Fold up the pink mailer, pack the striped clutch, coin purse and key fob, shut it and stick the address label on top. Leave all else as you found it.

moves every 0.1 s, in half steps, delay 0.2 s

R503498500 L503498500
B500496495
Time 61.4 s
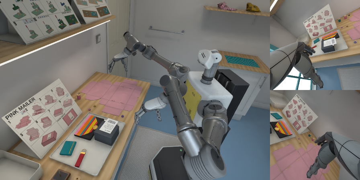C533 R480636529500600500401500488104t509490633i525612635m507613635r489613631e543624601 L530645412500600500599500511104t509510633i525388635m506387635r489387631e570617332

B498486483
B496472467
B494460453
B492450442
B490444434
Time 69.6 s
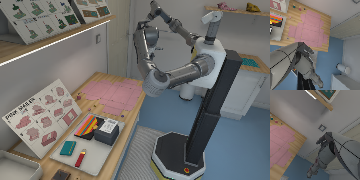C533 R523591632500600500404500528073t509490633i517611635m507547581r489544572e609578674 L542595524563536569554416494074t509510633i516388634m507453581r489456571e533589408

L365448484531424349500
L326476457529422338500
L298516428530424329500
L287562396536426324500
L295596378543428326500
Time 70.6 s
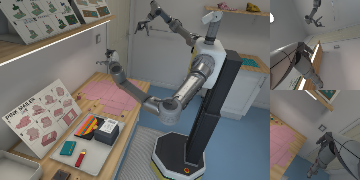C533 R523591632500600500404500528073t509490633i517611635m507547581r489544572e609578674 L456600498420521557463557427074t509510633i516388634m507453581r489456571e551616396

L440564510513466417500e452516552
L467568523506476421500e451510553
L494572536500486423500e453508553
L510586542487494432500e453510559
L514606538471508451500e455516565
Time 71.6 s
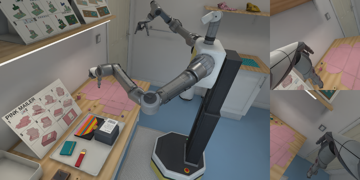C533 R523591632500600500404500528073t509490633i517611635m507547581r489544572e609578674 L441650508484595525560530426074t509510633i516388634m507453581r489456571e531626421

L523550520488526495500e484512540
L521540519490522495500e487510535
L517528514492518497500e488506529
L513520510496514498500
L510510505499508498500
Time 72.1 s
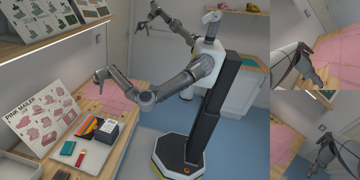C533 R523591632500600500404500528073t509490633i517611635m507547581r489544572e609578674 L447667513494599514538515409074t509510633i516388634m507453581r489456571e528630431

hold
hold
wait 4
L504496499
hold
hold
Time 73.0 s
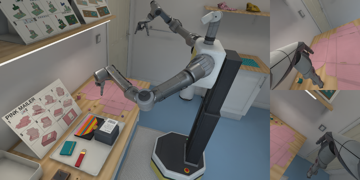C533 R523591632500600500404500528073t509490633i517611635m507547581r489544572e609578674 L449670515496599512532512406074t509510633i516388634m507453581r489456571e527630433

hold
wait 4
R502500496497500500500
R498502489493500501500
R493508480486502502500e494508500
R491512471474504501500e497506500
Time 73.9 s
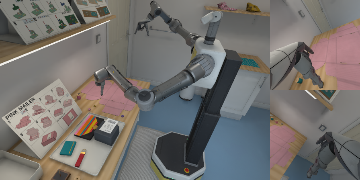C533 R523591632500600498404501528073t509490633i517611635m507547581r489544572e609579674 L449670515496599512532512406074t509510633i516388634m507453581r489456571e527630433

R487514464466506500500e498512501
R484516453457508502500e494518500
R480514446448512500500e494518500
R476508441438516498500e494520500
R472504443429522495500e494524500
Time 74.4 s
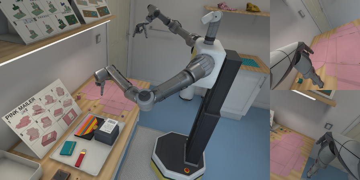C533 R519595620499595469406509532073t509490633i517611635m507547581r489544572e609581674 L449670515496599512532512406074t509510633i516388634m507453581r489456571e527630433

R467496446421528491500e498526501
R460484453414532489500e498528501
R453474464413532493500e497534500
R451464474418528500500e498534501 Le495496507
R453456482427522507500e497532500
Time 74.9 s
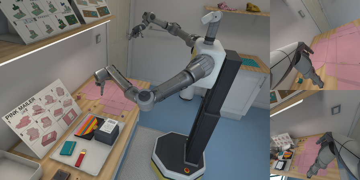C533 R508592604490553416416541536073t509490633i517611635m507547581r489544572e609586674 L449670515496599512532513406074t509510633i516388634m507453581r489456571e527630433

R456448488438518519500e497532500 Le497498505
R458442494448518532500e496532498 L502498499
R461444507458522537500e499532498
R461448523460530537500e495534497
R460458542463538534500e497532497
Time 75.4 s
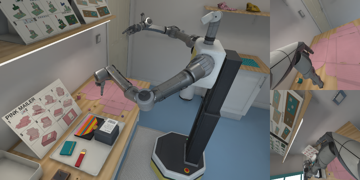C533 R495577600471495405414546524073t509490633i517610635m507547581r489544572e609593674 L449670515496599512532512406074t509510633i516388634m507453581r489456571e527630432

R461474562465544527500
R460496579465550517500e489538494
R457526582450552503500e482548489
R453572559411544482500e462576474
R455608515373524469500e445602458
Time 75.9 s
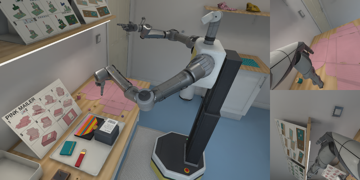C533 R482569618444457429418537544073t509490633i517610635m507547581r489544572e609600674 L449670515496599512532512406074t509510633i516388634m507453581r489456571e527630432

R462624477359506465500e444610448
R471626454359500468500e449604441
R482628442362502468500e455598436
R489634441367506464500e463592432
R488642449370512459500e468578435
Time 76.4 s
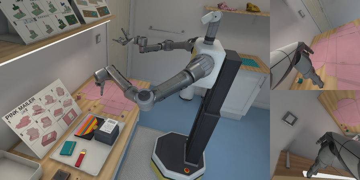C533 R470599620420441507441577478073t509490633i517610635m507547581r489544572e598624664 L449670515496599512532512406074t509510633i516388634m507453581r489456571e527630432

R484646472373520451500e470552447
R480636501388526446500e473520465
R484614522408526445500e476494484
R493594522422526449500e476482494
R503580513430524452500e476482497
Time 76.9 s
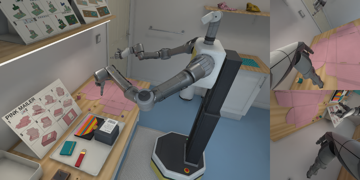C533 R465640615417519553454532417073t509490633i517610635m507547581r489544572e591642649 L449670515496599512532513406074t509510633i516388634m507453581r489456571e527630432

R508566503434524454500e479482497
R513556494437524457500e480482496
R517544486442522460500e480482496
R520536483449520462500e482486494
R518526482453518467500e483488493
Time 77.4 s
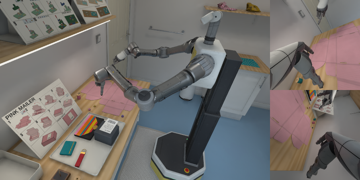C533 R467663616450579536441500419073t509490633i517610635m507547581r489544572e586639648 L449670515496599512532513406074t509510633i516388634m507453581r489456571e527630432

R517516477458516470500e485488495
R516510478465514475500e485488495
R516506481470512478500e488492495
R514502483475508480500e488492495
R511500485480506486500e489496494
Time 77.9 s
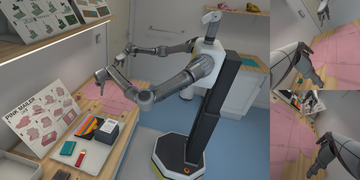C533 R472670609480598506427489432073t509490633i517610635m507547581r489544572e583636648 L449670515496599512532513406074t509510633i516388634m507453581r489456571e527630432

R508498491487506490500e490496495
R506498495492504494500
hold
R504498499499500498500
hold
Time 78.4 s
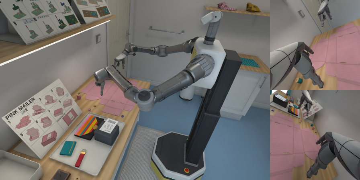C533 R475670605490599493423488438073t509490633i517610635m507547581r489544572e582635648 L449670515496599512532513406074t509510633i516388634m507453581r489456571e527630432

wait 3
R503496500
R504496502
R504496502
hold
hold
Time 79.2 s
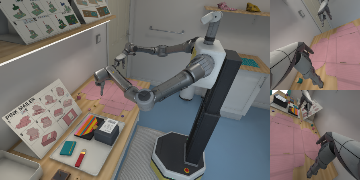C533 R475670605491599493423488438073t509490633i517610635m507547581r489544572e582634648 L449670515496599512532513406074t509510633i516388634m507453581r489456571e527630432

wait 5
R507522496498484501500t501504501i500498501 L508522501498516501500t501496501i500507502
R510546494498468501500t501507501i499495501 L511546501498532501500t501492501i500511502
R509556495500462500500t502510500i500491500 L511556501500538500500t502490501i500512501
R509554495500462500500t502510500i500490500 L511554501500540500500t502490500i500511500
R512554492500462500500t502510500i500490500 L511554501499540498500t502491500i500509497
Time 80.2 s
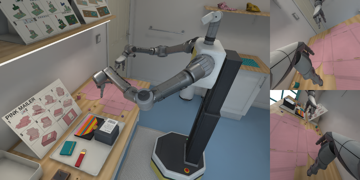C533 R476677604492599491433488427065t510496634i516606636m507547581r489544572e582635647 L450677515497599512517512402063t510504634i516397636m507453581r489456571e526631435

R512550495500464500500t502510496i500491496 L513548500499536498500t502491496i500510493
R507528496500478500500t503510493i500490493 L511528501500522500500t502490493i500510490
R504506499t503510490i500491490 Lt503490491
Rt501504495i500496495 Lt502495494i500504495
Rt501504496i500496495 Lt501496496i500503498
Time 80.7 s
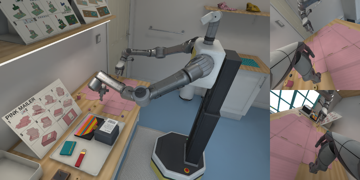C533 R478689603494599488456487411038t513513629i517588630m507547581r489544572e576636640 L452689515501599512489513401037t513487629i517415627m507453581r489456571e523633445

Rt501502497i500497497 L503498500t501498497
Lt501498498
Rt500500501 Lt499500502i500502499m500500499
Rt500498503 L503498500t500501502i500500499
R503514497t500502500 L503514503t500499499i500499500
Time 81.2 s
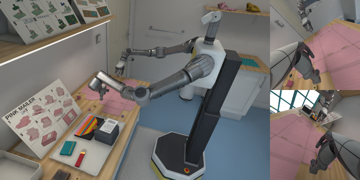C533 R478689603495599489456488411030t514518622i517582623m507547581r489544572e576636640 L452689515501599512489512401030t514482623i517418624m507453581r489456571e523633446

R500538497t500503500i500497499m500500499r500500499 L502538506
R496552495t500500499i500500501r501500500 L502552509
R495552494t500500499i500501500 L501552510m500500501
R499546496t500500499 L502546509
R502538496m500500501 L504536505
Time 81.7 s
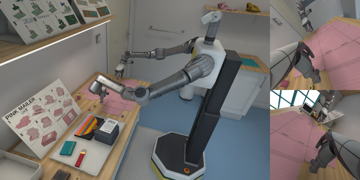C533 R477698603495599488456487411029t514519623i517581624m507547580r489544571e575639637 L452698517502599512489512401029t515481622i517418624m507453580r489456571e524635450

R504528499501500502500r499500500 L504526502
R504520499 L504520502
R503512500 L504512499
hold
hold
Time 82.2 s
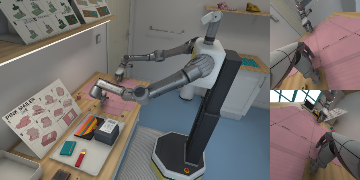C533 R477707602494599489456487411029t514519622i517582623m507547581r489544571e573642632 L452707518502599512489512401029t515481622i517418624m507453581r489456571e524638456

hold
R503502500 L503502500
R503504500 L503506500t500500501
R502504499
R502504499
Rt500500501 L504504502500500500500
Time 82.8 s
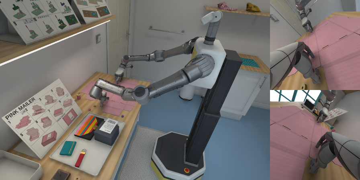C533 R477707602494599489456488411029t515520622i517582623m507547581r489544571e573642632 L452707517501599512489512401029t515480621i517418624m507453581r489456571e524638456

hold
hold
R502500496 L505502503
R501498492 L505498506t500501502
R499498490 L507498508
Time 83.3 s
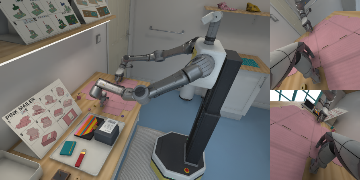C533 R477707602494599489456488411029t515520622i517582623m507547581r489544571e573642631 L452707517501599511489511401029t515480622i517418624m507453581r489456571e524638457

R499498490 L508500509
R502498490 L508502509t500499501
L510502512t500498501
R516500513 L519502526
R529500533 L531502539t501497500
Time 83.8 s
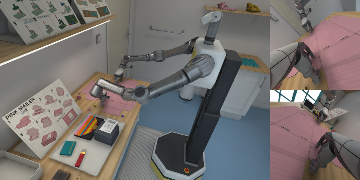C533 R476707600494599489456488411029t515519622i517582623m507547581r489544571e573642631 L452707519501599511489511401031t514482623i517418624m507453581r489456571e524639456

R535500544 L540502547
R536500545 L540502547
R540500537e526498530 L541502541t501496500
R541500526e530500529 L543502529
R548500506 L550502509
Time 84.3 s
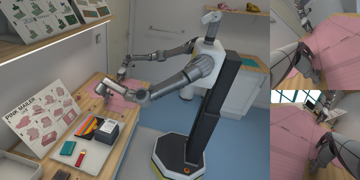C533 R482707608494599489456488411029t515519622i517582623m507547581r489544571e579644638 L459707528501599511489511401030t514482623i517418624m507453581r489456571e527643455

R552500490t500502500 L554502493t501496500e522516458
R554500483 L556502486e522514455
R555502481 L558502484
R555502481t501503500 L559502486
R555500481t501504500 L556502486
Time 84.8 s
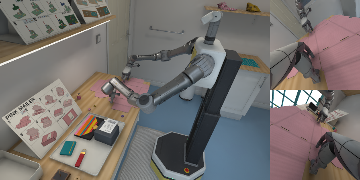C533 R495707610494599490456488411031t514518622i517582623m507547581r489544571e592646647 L472707530501599511489511401029t515480622i517418624m507453581r489456571e532647445

R555500481 L556500486t501497499
R555502481t501505500 L556502486
R554502483 L556502486
R549500487 L551500485
R522500507 L517498483
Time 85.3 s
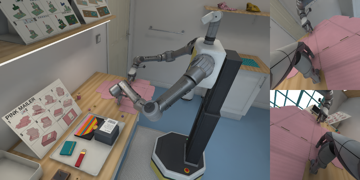C533 R509707606494599490456488411030t514518622i517582623m507547581r489544571e605649653 L486707526501599511489511401029t515480622i517418624m507453581r489456571e540650433

R494492526 L480492480
R485466526t500500499 L474466485t500501501
R492440512t500498500 L486438493t500502501
R500424506t500497500 L497424497t500502501
R504428502 L500430497
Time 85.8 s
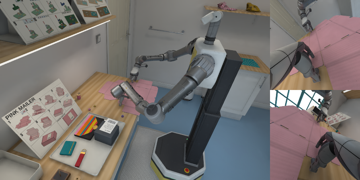C533 R513704608494599489456488411026t515522622i517582623m507547581r489544571e609648656 L488704522501599512489512401026t515478622i517418624m507453581r489456571e542649428

R501456502 L500456497t500501500
L500486500
hold
hold
B499500500
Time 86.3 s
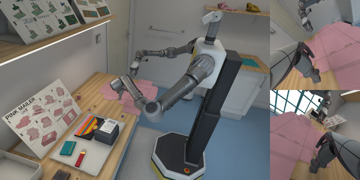C533 R513690609494599489456488411029t515520622i517582623m507547581r489544571e609642660 L487690521501599512489512401028t515480623i517418624m507453581r489456571e539643425

B491499500
R504496499 B477497500
L509494498 B462496500
B452496500
B448495500
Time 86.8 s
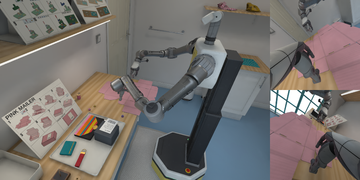C533 R516691609495599489456488411029t515520622i517582623m507547581r489544571e614642659 L490692521502599512489512401029t515480623i517418624m507453581r489456571e544643424

B451495500
B460496500
B474498500
hold
hold
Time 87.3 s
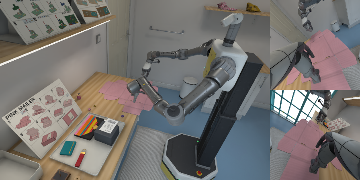C533 R543690604494599489456487411029t515520622i517582623m507547581r489544571e638642654 L518690515501599512489512401029t515480623i517418624m507453581r489456571e568643420

hold
hold
hold
hold
hold
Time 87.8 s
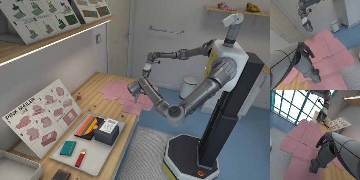C533 R544691604495599489456488411029t515520622i517582623m507547581r489544571e640642653 L518691515502599512489512401029t515480623i517418624m507453581r489456571e571643419

hold
hold
hold
R494490505492512494500t500497502i500502502 L502496493500486500500t499503502i499498502
R482484513485524489500t499494505i500506505 L500496487497472500500t499506505i500494505
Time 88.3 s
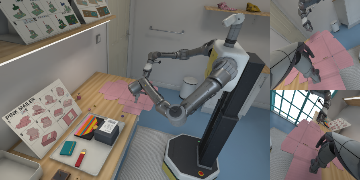C533 R544691603494599489456488411029t515520622i517582623m507547581r489544571e641642653 L519691515501599512489512401029t515480623i517418624m507453581r489456571e571643419

R478484514483528486500t497488508i500507508 L497498484496468498500t497513508i500494507
R476486515483528483500t497490509i500506509 L495500485496466498500t498510509i501494509
R475484514483528486500t498492506i500508507 L494500487497466500500t498508505i500493506
R478484514483530486500t498490503i500510504 L495498485497468500500t498510502i500491503
R479484515483530486500t498490501i500512501 L498498486497468500500t499510501i500487501
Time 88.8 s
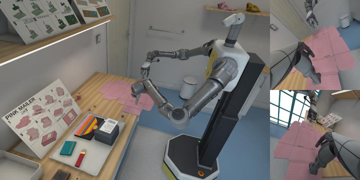C533 R540688606502597477438483423044t512508631i516591632m507547581r489544571e639642653 L518690512500600509512509401045t512492631i516410632m507453581r489456571e575645415

R479484515483528486500t498490500 L497498487497466500500t498510500i500487500
R478484514484528485500t499492499i500510498 L497500487497466500500t499508500i500491500
R478484514484528485500t499493499i500508499 L495498485497468500500t499506499i500493499
R479486515484528487500 L495500485496468498500
R481486514484528487500 L495498485496468498500t500501500
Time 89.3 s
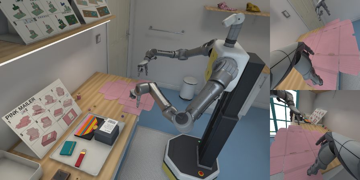C533 R534683610507591460418483446067t509494634i516607635m507547581r489544571e637642652 L516690508499600507543506410068t509506634i516391635m507453581r489456571e580650413

R481486514483530486500 L495500485497468500500
R479484513483530486500 L495498485496466501500t500501500
R481484514483528486500 L497498487494466500500
R479486515483528486500 L497500487496468498500
R479486515484528485500 L494500487496468498500
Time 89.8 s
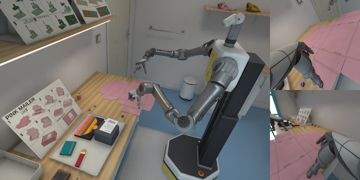C533 R527679613506582444404489473074t509490633i516612634m507547581r489544571e636642652 L514690504499600503569503427073t509510633i516388634m507453581r489456571e585656415

R481484511485528486500 L495506488497470500500
R482484513484530487500 L498540491497482500500
R482486513483530486500 L502574496
R481486514483528486500 L503570497
R479486513483528486500 L503546500500500503500
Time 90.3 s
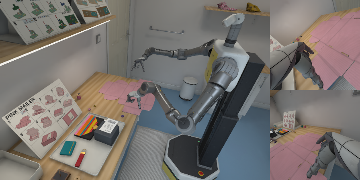C533 R521675617500572430400501501074t509490633i516612634m507547581r489544571e635641651 L513694501500600501585500448074t509510633i516388634m507453581r489456571e588662420

R481486511484528485500 L504520499503500513500
R484486512484528485500 L509502498507500523500
R484484512483528486500 L512496495508500528500
R481484511483530486500e492494499 L512496495510500531500
R479486510484530485500 L513498497510500533500
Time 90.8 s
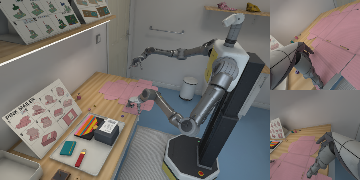C533 R515672620490560420405518525074t509490633i516612634m507547581r489544571e634641651 L513704501492600502585508448075t509511633i516388634m507453581r489456571e596667420

R475488508485526486500 L513500497510500533500t500498501
R449498493491518492500 L512500495512500532500
R422510477 L510502497511500528500
R405516466500502500500 L506504498507500518500
R401516464 L502506499505500509500
